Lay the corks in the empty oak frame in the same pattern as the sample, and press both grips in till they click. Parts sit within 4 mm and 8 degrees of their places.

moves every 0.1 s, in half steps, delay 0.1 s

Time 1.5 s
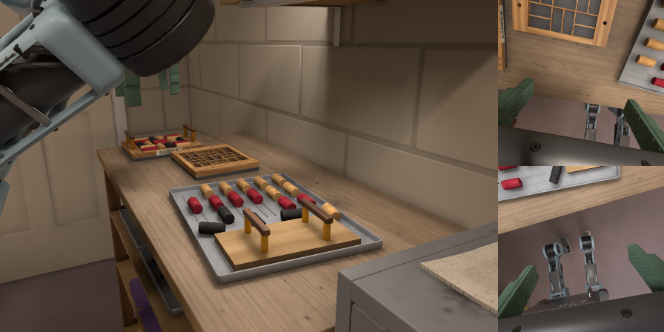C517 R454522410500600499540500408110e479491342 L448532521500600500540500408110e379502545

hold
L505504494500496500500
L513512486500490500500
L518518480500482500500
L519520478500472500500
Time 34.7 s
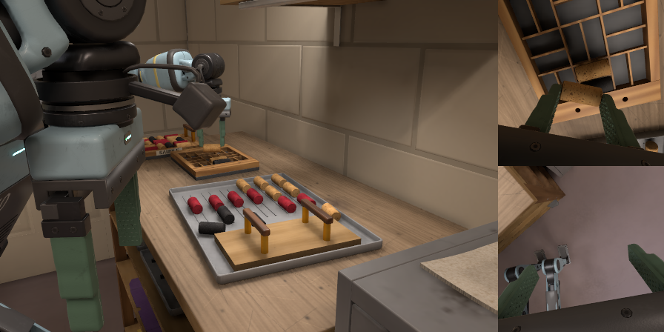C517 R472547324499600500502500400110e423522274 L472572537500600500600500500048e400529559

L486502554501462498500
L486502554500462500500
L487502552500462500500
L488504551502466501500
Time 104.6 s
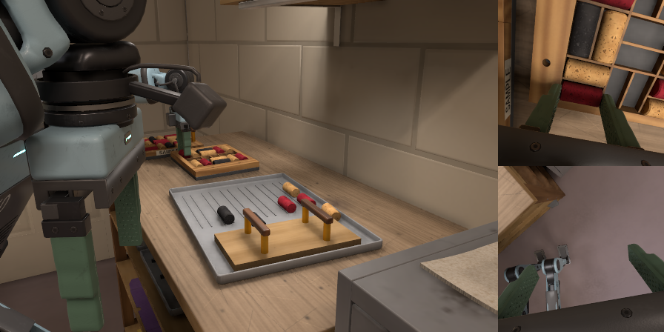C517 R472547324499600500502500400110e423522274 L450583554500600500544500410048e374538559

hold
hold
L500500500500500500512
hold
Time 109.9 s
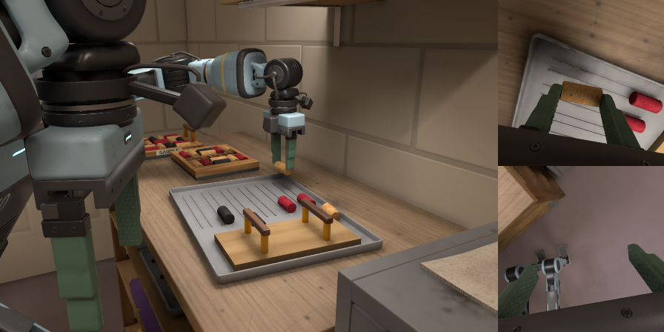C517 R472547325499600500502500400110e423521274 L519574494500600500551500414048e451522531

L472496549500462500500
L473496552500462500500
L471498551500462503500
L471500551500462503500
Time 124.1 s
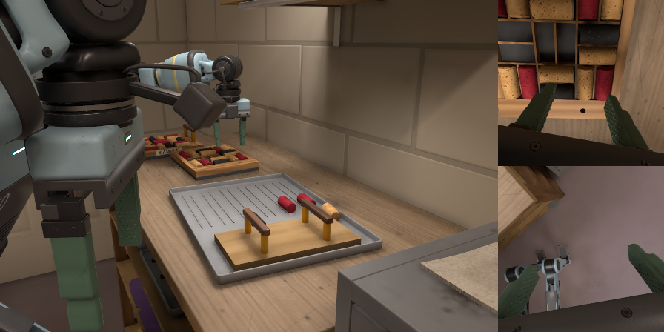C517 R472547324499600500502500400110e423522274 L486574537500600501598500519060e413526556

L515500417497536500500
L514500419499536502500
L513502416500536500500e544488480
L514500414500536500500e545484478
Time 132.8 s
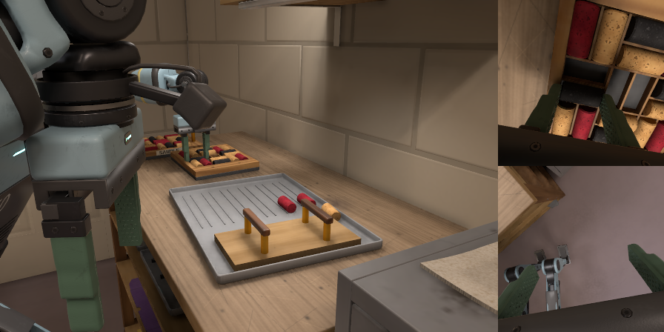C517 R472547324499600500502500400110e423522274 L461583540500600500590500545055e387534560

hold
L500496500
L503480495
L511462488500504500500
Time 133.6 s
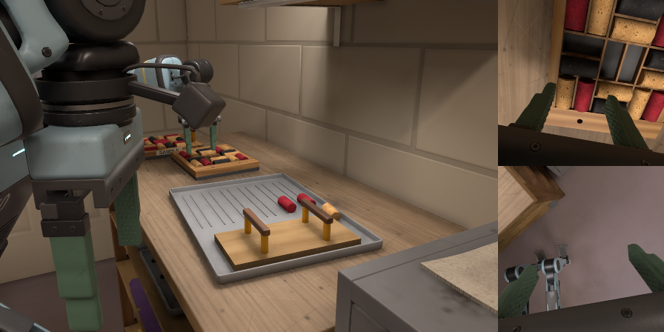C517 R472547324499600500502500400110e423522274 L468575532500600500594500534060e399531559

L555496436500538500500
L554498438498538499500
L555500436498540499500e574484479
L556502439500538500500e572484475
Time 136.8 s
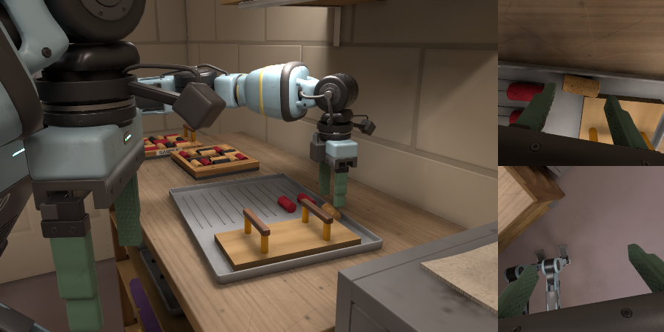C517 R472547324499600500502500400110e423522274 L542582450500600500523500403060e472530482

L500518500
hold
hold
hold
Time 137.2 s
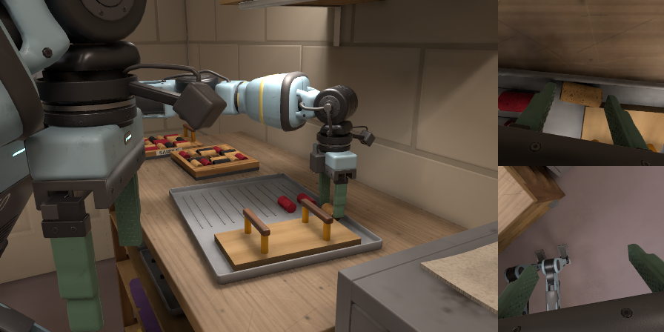C517 R472547324499600500502500400110e423522274 L542585450500600500523500403060e472531482

L500500500500500500484
hold
hold
hold
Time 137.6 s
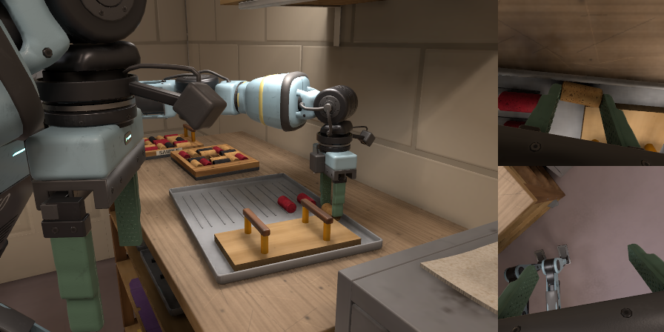C517 R472547324499600500502500400110e423522274 L542585450500600500523500403048e472531482

L500490500
L500470500
L488452513498498499500
L469444537498490499500
L452454557500480500500
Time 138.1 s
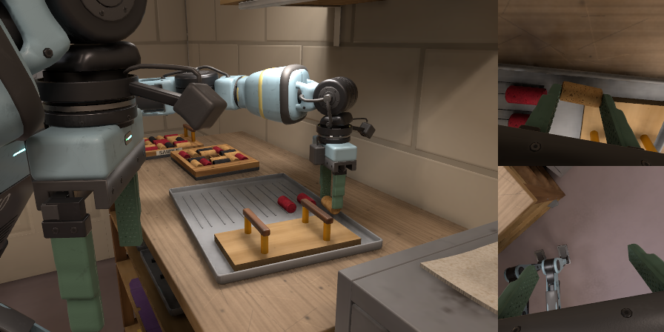C517 R472547324499600500502500400110e423522274 L540578452500600500524500403048e471526491

L446472562499470502500
L446486562499464502500
L445494564500462503500
L445498564500464503500e463494579
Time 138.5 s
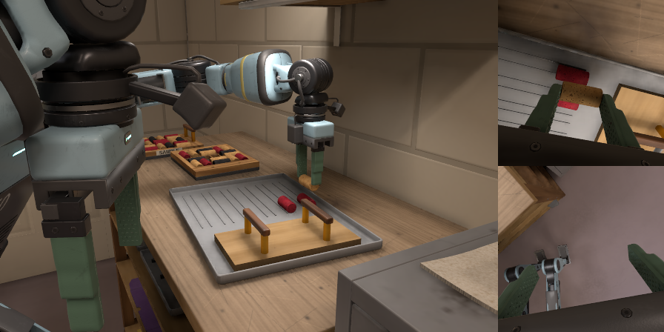C517 R472547324499600500502500400110e423522274 L528572465501600500545499411048e464524511

L445500564499464502500e457490577
L445500564500462500500e451494576
L446498562500462500500
L446502562499464502500
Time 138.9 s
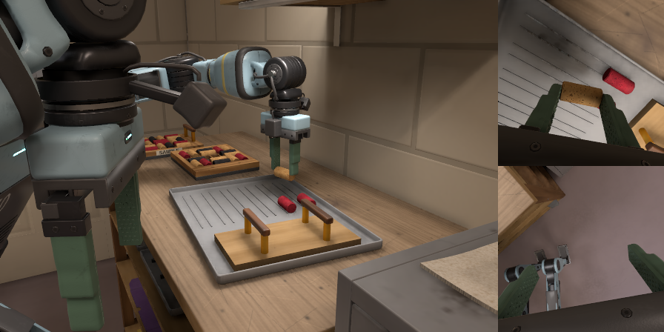C517 R472546324499600500502500400110e423521274 L516572479501600500568499427048e454523528

L446502562499464502500
L446500562502464501500
L445498564502464501500
L445498564499464502500
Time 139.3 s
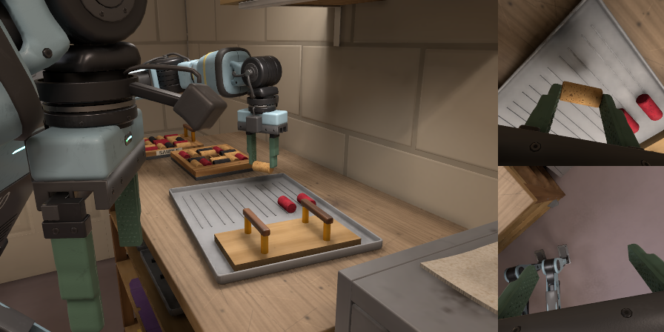C517 R472547324499600500502500400110e423521274 L504572493501600500586500448048e441524541

L445500564499464502500
L445500564500462500500
L447500563500464500500
L446500565500464503500
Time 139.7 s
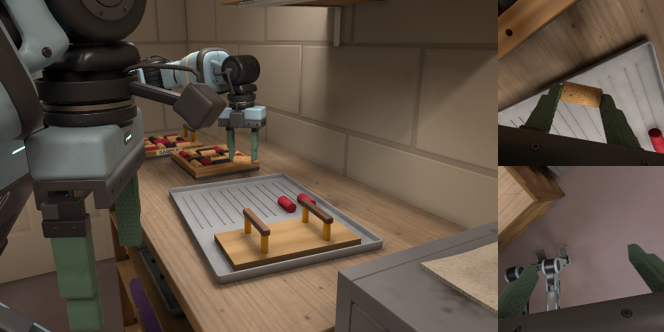C517 R472547324499600500502500400110e423521274 L493572506501600500597499474048e427526551

L445500564500462503500
L446498562500462500500
L446498562500464500500
L445500564500464500500
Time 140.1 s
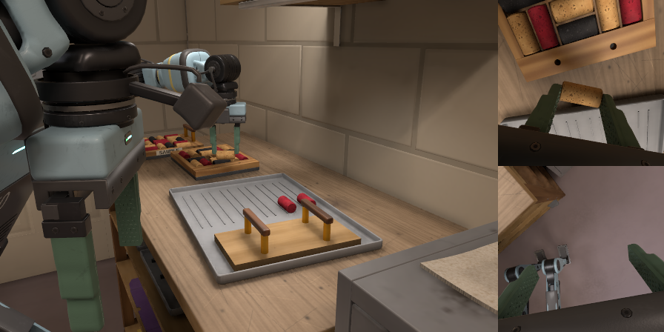C517 R472547324499600500502500400110e423521274 L482572519500600500600500498048e415528556

L446500565502464501500
L447500563502464501500
L446502562500464500500
L447504560500468500500e432518506
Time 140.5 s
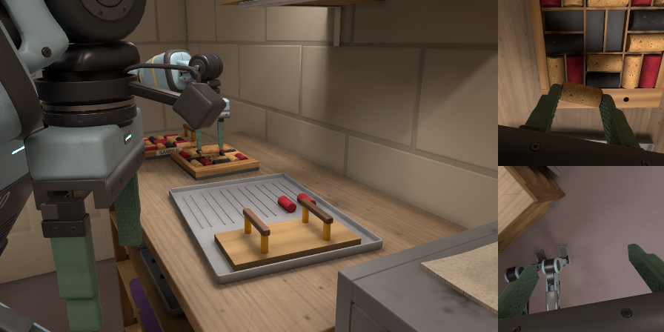C517 R472547324499600500502500400110e423521274 L469572534500600500596500529048e395531560

L449506557500476500500e440518501
L459508547500484500500e450514501
L474510533e467508501
L484510518502498501500e483504500
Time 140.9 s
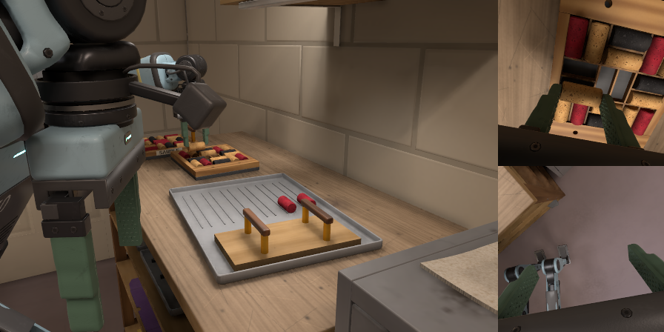C517 R472547324499600500502500400110e423522274 L460574544501600500590500543048e385534560

Le494502501
hold
hold
hold
L500512500
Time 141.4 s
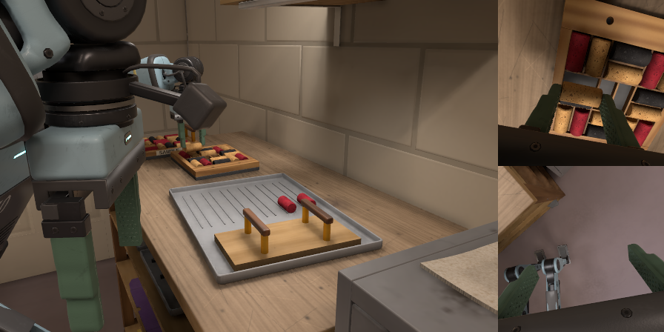C517 R472547324499600500502500400110e423522274 L458575547500600501590500544048e383534560

L500524500
L500530500
L500530500
L500526500
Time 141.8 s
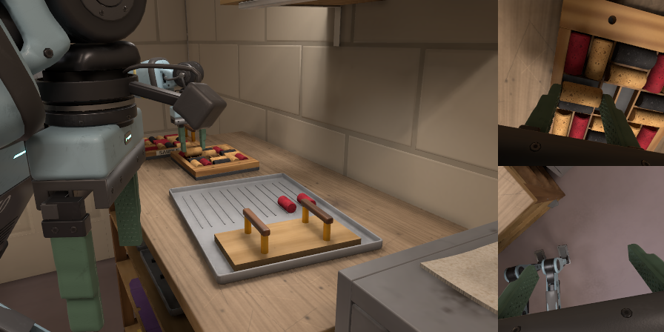C517 R472547324499600500502500400110e423522274 L458579547500600501590500544048e383535560

L500520500
hold
L500504500
hold
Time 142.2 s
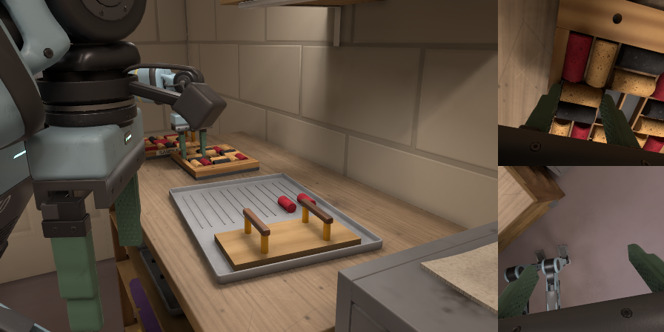C517 R472547324499600500502500400110e423522274 L458583547500600500590500544048e382535560

hold
L500500500500500500512
hold
hold
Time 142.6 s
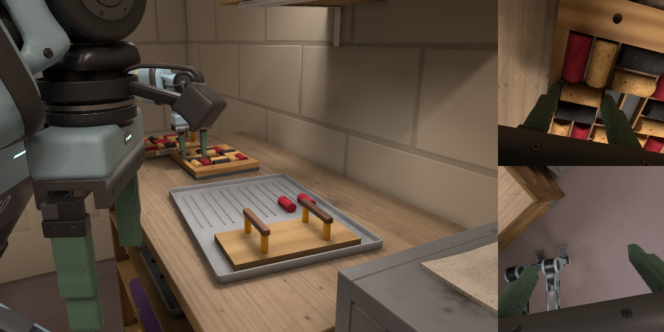C517 R472547324499600500502500400110e423522274 L458583547500600501590500544057e382535560

hold
L500496500
L502480497
L509462487500502500500
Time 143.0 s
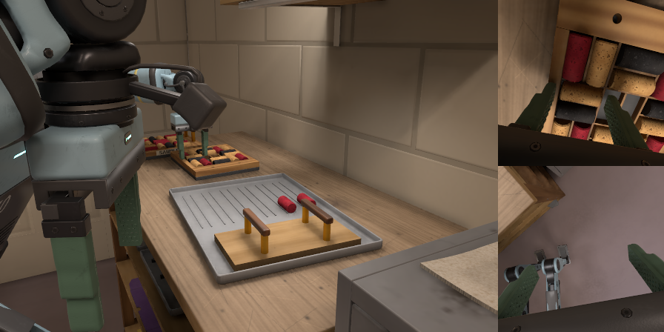C517 R472547324499600500502500400110e423522274 L458582546500600500590500544060e382534560

L526460464500514500500
L541468443499526502500
L548478436499532502500
L547488438500536500500e564484497
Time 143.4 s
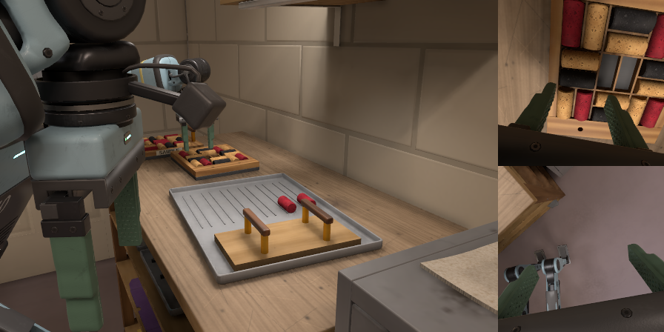C517 R472547324499600500502500400110e423522274 L464575538500600500595500532060e390533560

Re497494500 L545496437500540500500e562480493
Re497498500 L545500437498540499500e564482489
L547500438498538499500
L546500439500538500500
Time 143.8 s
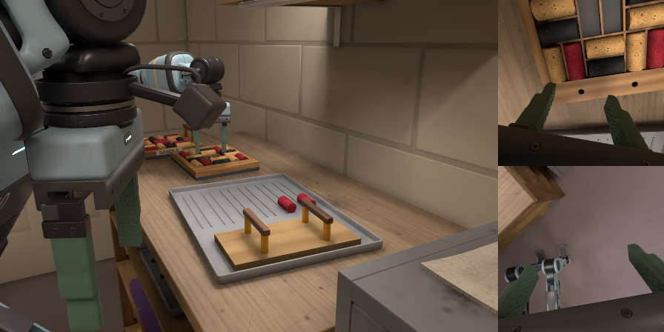C517 R472547324499600500502500400110e423522274 L475574523500600500600500500060e407529558

L545500437500538500500
L545500437500538500500
L545500437498538499500
L544500438498538499500e563486471
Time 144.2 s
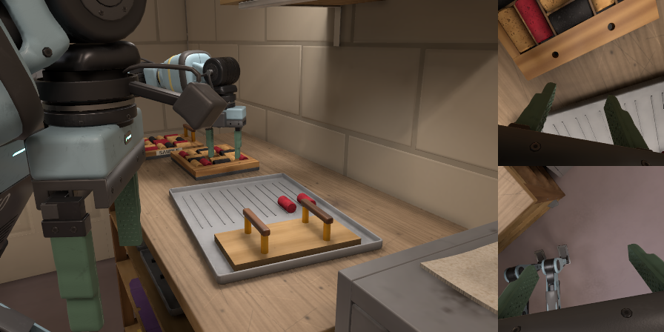C517 R472547324499600500502500400110e423522274 L485574509500600500596500471060e423527553

L546500439500538500500e565484468
L547500438501538498500
L545502437500538500500
L544498438498538499500
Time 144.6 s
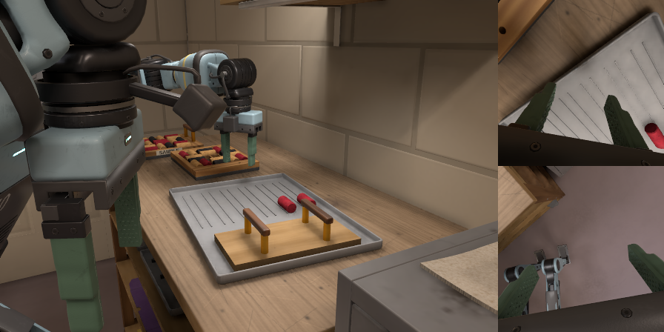C517 R472547324499600500502500400110e423522274 L494574497500600500586500449060e433525547

L544500438498538499500
L547502438500538500500
L547500438501538498500
L547500438501538498500e548490446
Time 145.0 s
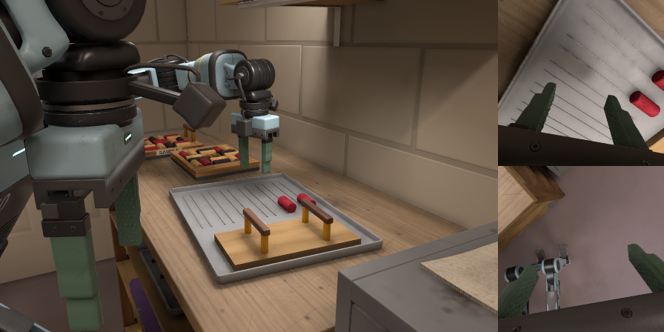C517 R472547324499600500502500400110e423522274 L504574484499600500567501426060e446524537

Re500500500 L546502439498538499500
L545504437498538499500
L543508440500532500500
L541502446501524498500
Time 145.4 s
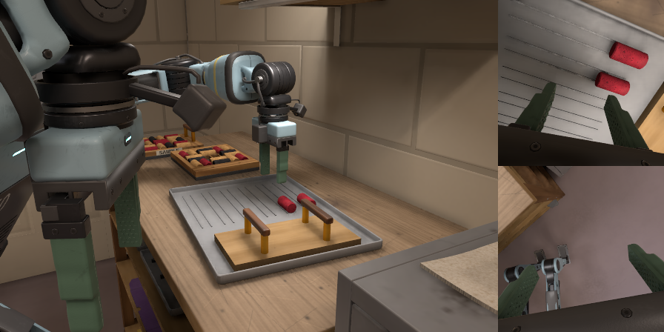C517 R472547324499600500502500400110e423522274 L514575470500600500544500410060e457524524

L529508459501514498500
L520512472
hold
L502504497
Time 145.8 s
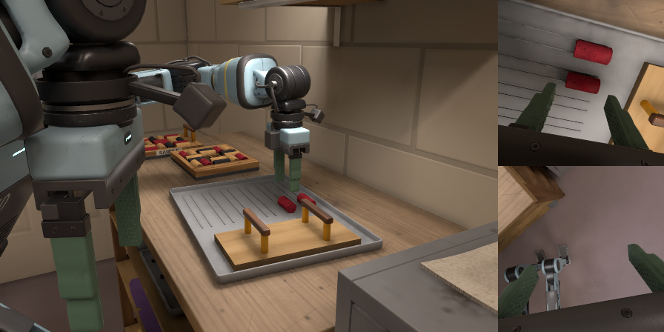C517 R472547324499600500502500400110e423522274 L520576462500600500536500407060e463525514

L500500500
hold
L500502500
L500518500500502500500
L500536500
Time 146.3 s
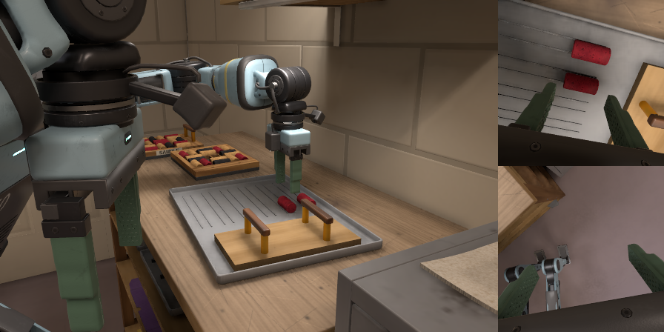C517 R472547324499600500502500400110e423522274 L520578462500600500536500407060e463526514

L500542500500502500500
L497534500
L497518500
L500506500
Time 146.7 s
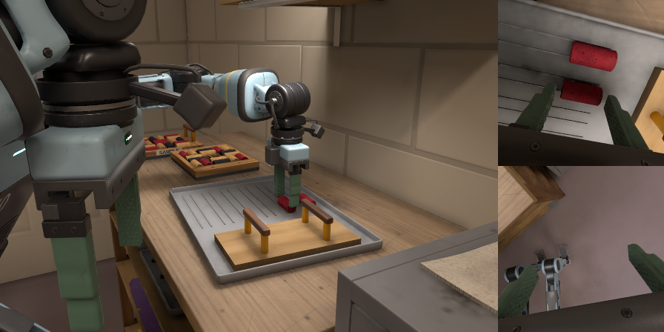C517 R472547324499600500502500400110e423522274 L520585462500600500535500406060e463529514

hold
hold
L500500500499500502484
hold
L500500500500500500500
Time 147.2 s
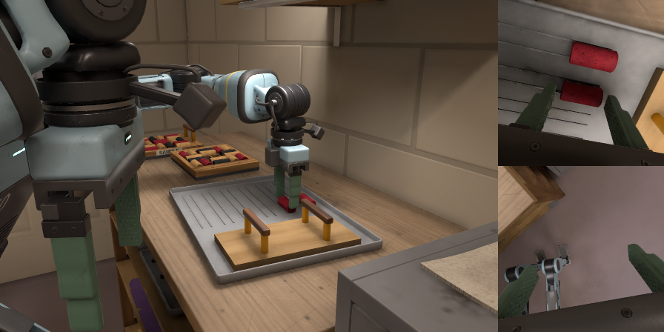C517 R472547324499600500502500400110e423522274 L520585462500600500535500406049e463530514

hold
L500496500
L500480500e496482502
L498460506
